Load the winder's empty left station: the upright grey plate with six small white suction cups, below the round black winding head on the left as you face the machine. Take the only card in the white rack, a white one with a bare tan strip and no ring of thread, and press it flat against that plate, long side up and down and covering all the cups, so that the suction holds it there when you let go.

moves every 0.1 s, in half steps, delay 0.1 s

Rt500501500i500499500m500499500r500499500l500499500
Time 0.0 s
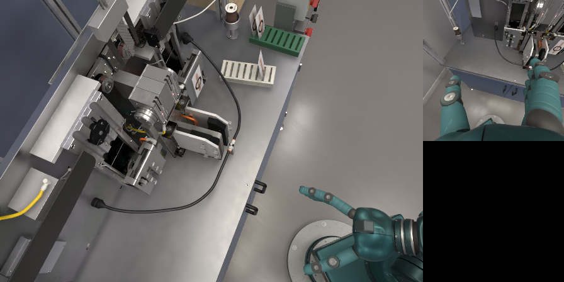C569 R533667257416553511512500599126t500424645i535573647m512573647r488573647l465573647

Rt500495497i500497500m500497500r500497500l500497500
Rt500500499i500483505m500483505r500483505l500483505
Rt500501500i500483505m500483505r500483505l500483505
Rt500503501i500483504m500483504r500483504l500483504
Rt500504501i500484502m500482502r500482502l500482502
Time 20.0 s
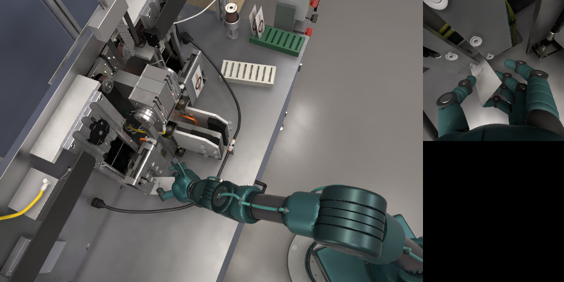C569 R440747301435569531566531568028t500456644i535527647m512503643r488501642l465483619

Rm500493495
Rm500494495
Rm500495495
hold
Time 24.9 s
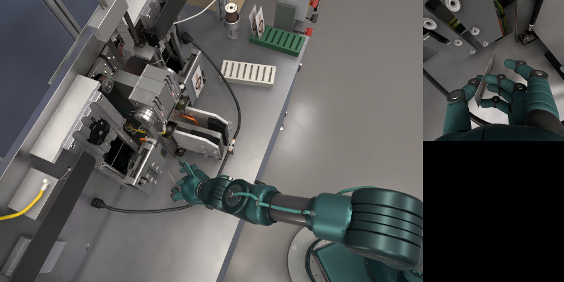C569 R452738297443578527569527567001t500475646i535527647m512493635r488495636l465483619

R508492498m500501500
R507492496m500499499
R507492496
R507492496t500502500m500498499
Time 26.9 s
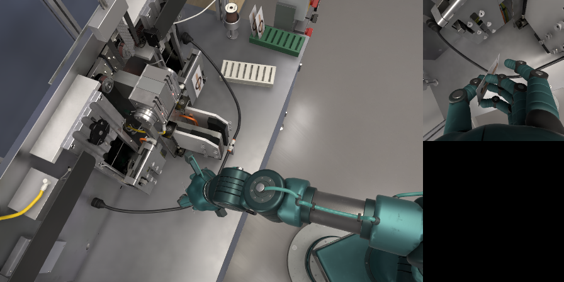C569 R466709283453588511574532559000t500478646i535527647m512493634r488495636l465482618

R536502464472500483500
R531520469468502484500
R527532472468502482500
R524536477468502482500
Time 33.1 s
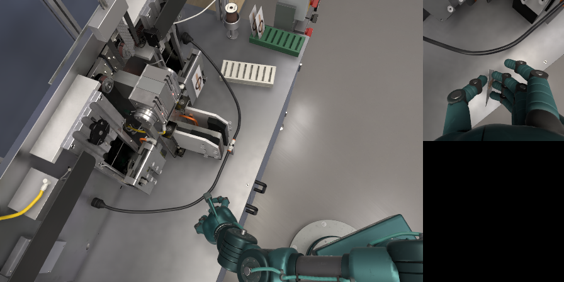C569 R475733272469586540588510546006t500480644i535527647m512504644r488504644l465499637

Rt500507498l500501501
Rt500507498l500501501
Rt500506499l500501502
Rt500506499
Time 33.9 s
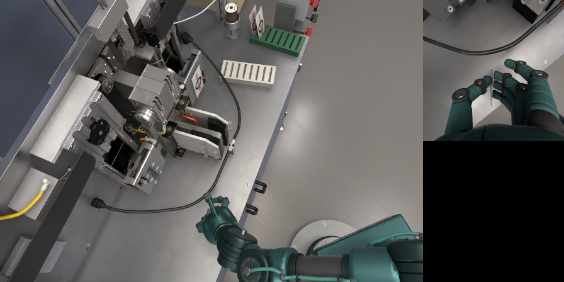C569 R475733272469586540588510546000t500489643i535527647m512506645r488505644l465502641

Rt500506499m500497500r500498500l500502502
Rm500497499l500501501
R500494500l500501501
R500488500500502498500r500497499l500501501
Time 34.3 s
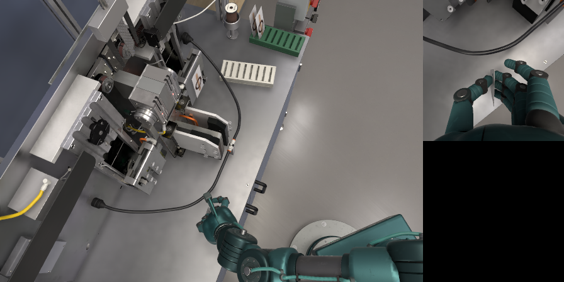C569 R475733272469586540588510546000t500490644i535527647m512506646r488506645l465504643

R505482503501504496500
R509480506501508494500t500504498
R514478509501510494500l500501501
R514478511500512492500
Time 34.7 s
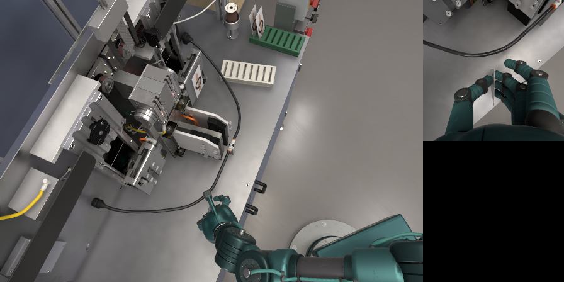C569 R477729273474587542591507542000t500490644i535527647m512506645r488506645l465505644

R516478511502514491500
R514480509502514491500
R509486506
hold
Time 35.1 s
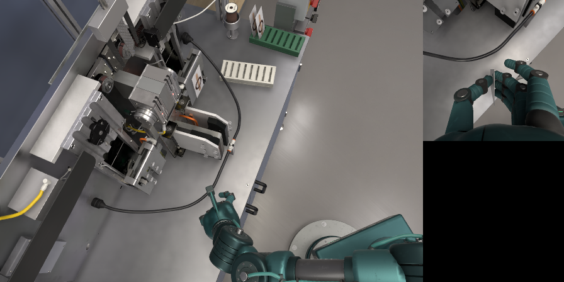C569 R480725275482588544594502534000t500490644i535527647m512506645r488506645l465505644

hold
hold
R514498532501510496500
R529494566501520494500
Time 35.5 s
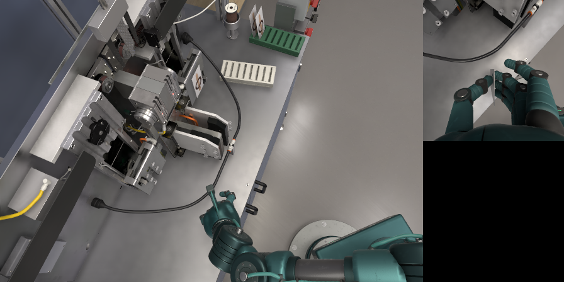C569 R481724278484588545595501532000t500490644i535527647m512506645r488506645l465505644

R535492585500522492500
R537490586501522494500
R539490586501520496500
R542488590502518498500
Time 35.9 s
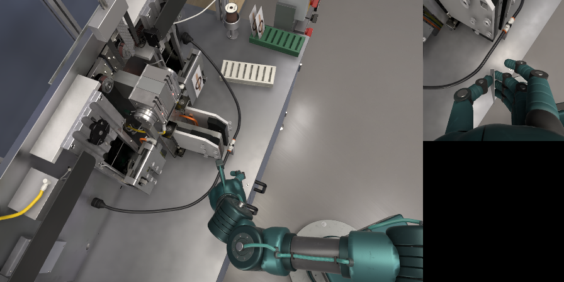C569 R489722296495588547599496517000t500490644i535527647m512506645r488506645l465505644

R545486591502514500500
R547484593501514504500
R549484594501512506500
R550484596501512506500
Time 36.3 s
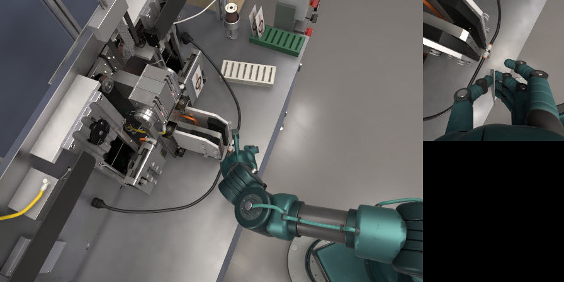C569 R499719315498588547600498507000t500490644i535527647m512506645r488506645l465505644

R549484594501512506500
R550484596501512506500
R546486597501510506500
R542488600501510504500
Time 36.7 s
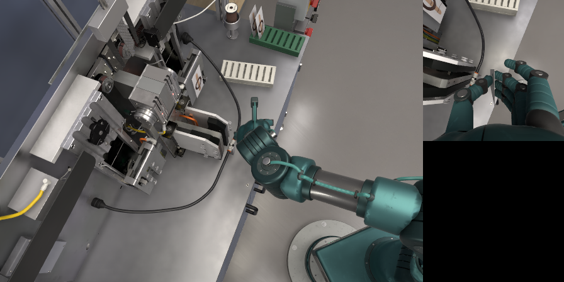C569 R509716335498588548600502499000t500490644i535527647m512506645r488506645l465505644

R538492599500510502500
R535496603500510500500
R531498604500508500500
R529500604500508500500
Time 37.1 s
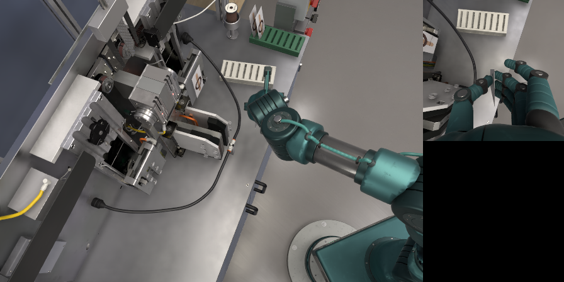C569 R516715357501588547600503492000t500490644i535527647m512506645r488506645l465505644

R526500603502510500500
R524502601502510498500
R520504592502508498500
R517506586502506498500
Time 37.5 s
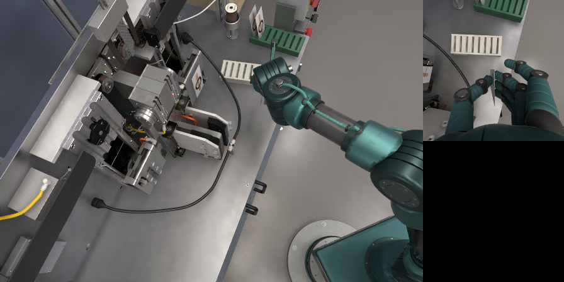C569 R521715377505588547599502485000t500490644i535527647m512506645r488506645l465505644

R511508575499504496500
R505510566499504496500
R502512561501504496500
R501512559501504494500
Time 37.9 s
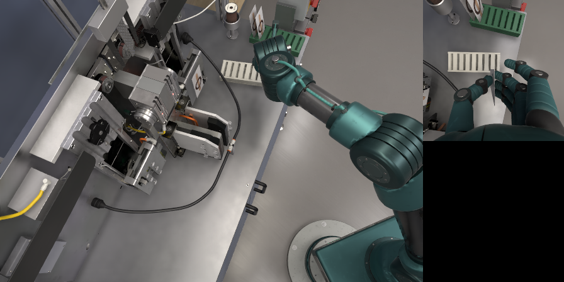C569 R523717392509588546598499482000t500490644i535527647m512506645r488506645l465505644

R501514559501504494500
R499512555499504494500
R499508535
hold
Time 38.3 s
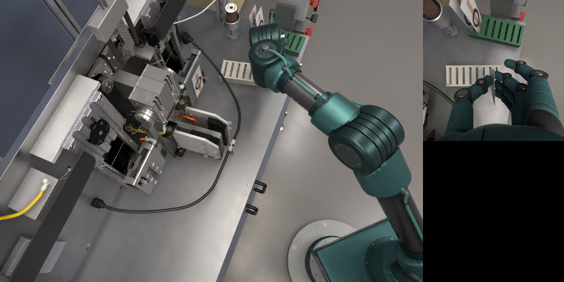C569 R523720402513589545598495480000t500490644i535527647m512506645r488506645l465505644

R502498500502500500500
hold
R500500500
R500502500
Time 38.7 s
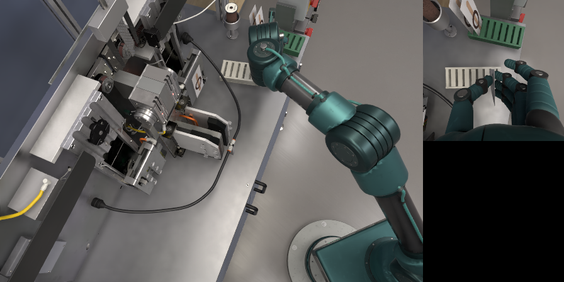C569 R523720402513588545598495480000t500490644i535527647m512506645r488506645l465505644

R498508500500500498500
R496516501
R494520501499500496500
R496520503499500496500
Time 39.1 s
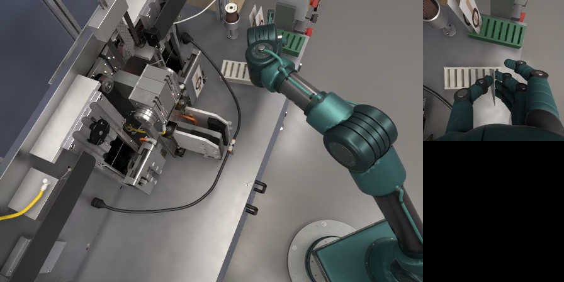C569 R522722403515588545598494480000t500490644i535527647m512506645r488506645l465505644

R496518501497498496500
R498512500
R498510500500500498500
R498510500
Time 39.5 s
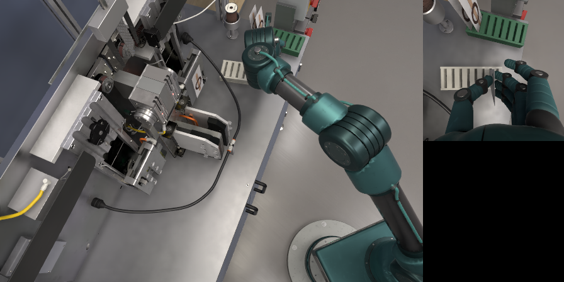C569 R522725403516588544598492481000t500490644i535527647m512506645r488506645l465505644

R498506500500500498500
hold
hold
R500500500
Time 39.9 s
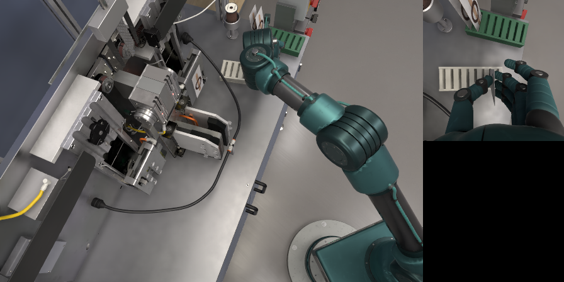C569 R522726403517588544598491481000t500490644i535527647m512506645r488506645l465505644

Rr500498499l500501501
R498506500499500496500
R494510501499502494500r500497498l500501501
R492512502498502492500r500496498l500502501
R494510501498500492500r500495498
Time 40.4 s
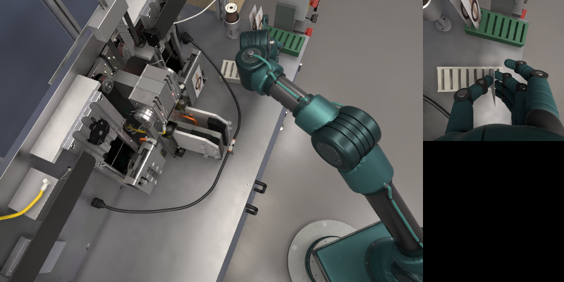C569 R521728403520588543597487480000t500490644i535527647m512506645r488506645l465507646

R496510501498500492500r500495498
R496510501498500492500
R494510501498500492500
R494510501499500494500
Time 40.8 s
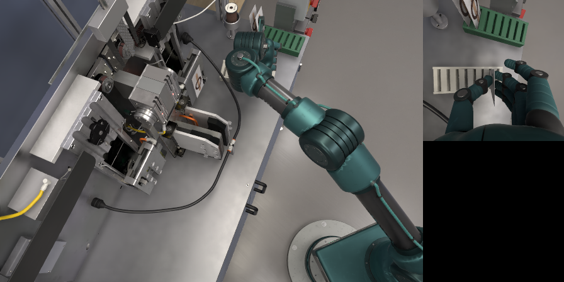C569 R520729403525587542597482481000t500490644i535527647m512506645r488506645l465508646

R496510499499502496500
hold
hold
hold
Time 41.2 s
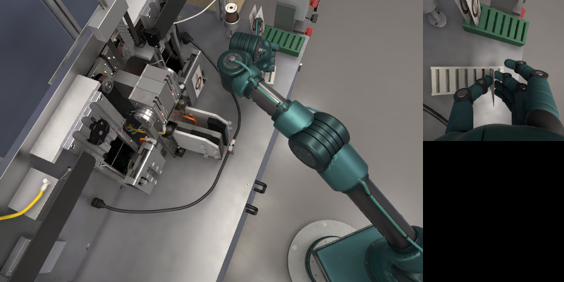C569 R519731403526587542596481480000t500490644i535527647m512506645r488506645l465508646

Rt500497499m500499500r500498499
Rt500496500m500499500r500497499
Rt500496500m500499500r500496498
Rt500495500m500500499
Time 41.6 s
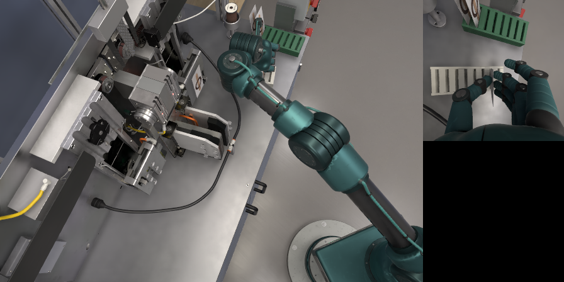C569 R519731403526587542596481480000t500487644i535527647m512505645r488505645l465508646

Rt500495500m500501500
Rt500495500
Rt500494501r500499500
Rt500493501r500501501
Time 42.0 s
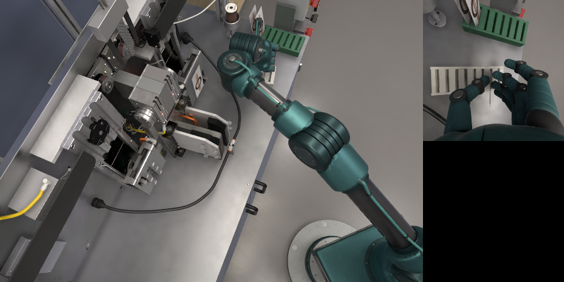C569 R519731403526587542596481480004t500482644i535527647m512506645r488502643l465508646

Rt500492501r500502501
Rt500492501
Rt500492501
Rt500492501
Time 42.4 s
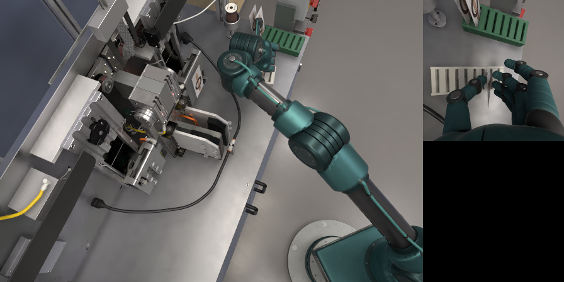C569 R519731403526587542596481480012t500475645i535527647m512506645r488504644l465508646

R500496500t500481500
R498480502501500506500
R496464503502500512500
R496454501505500515500
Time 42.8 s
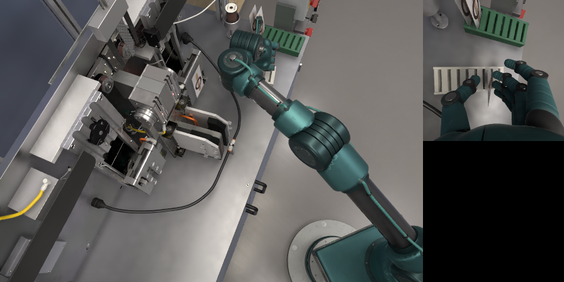C569 R519727404523587543597484480027t500460645i535527647m512506645r488504644l465508646

R496454499503498516500t500495499
R500458500503494516500
R504464501503490516500
R514468499505484515500
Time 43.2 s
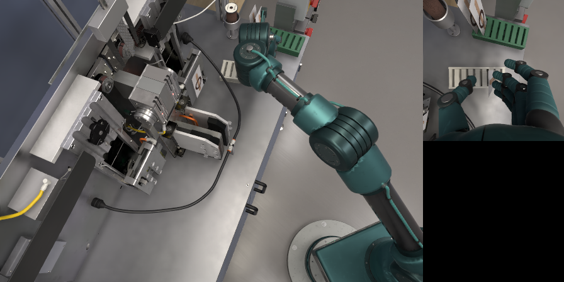C569 R519718404512588546598495483031t500456645i535527647m512506645r488504644l465508646

R520478496505478515500
R515488495502482512500
R505496497
hold
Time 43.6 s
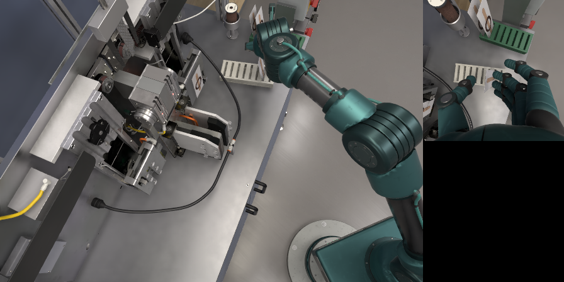C569 R521715403501588548600502493031t500455644i535527647m512506645r488504644l465508646

hold
R500500500m500492495r500497497l500491495
Rm500491495l500485493
Rm500492495l500485493
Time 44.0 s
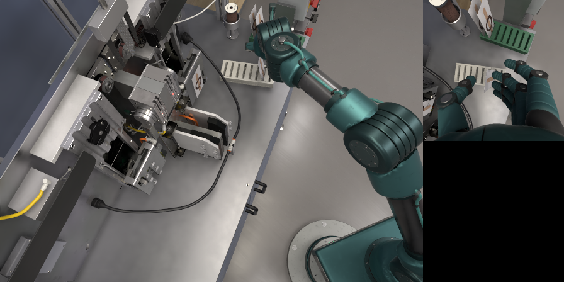C569 R521715403501588548600502494028t500455644i535527647m512501642r488502642l465501643

Rm500494495l500489493
Rm500496496
Rm500496496l500496495
Rm500497496l500497495
Rl500497495
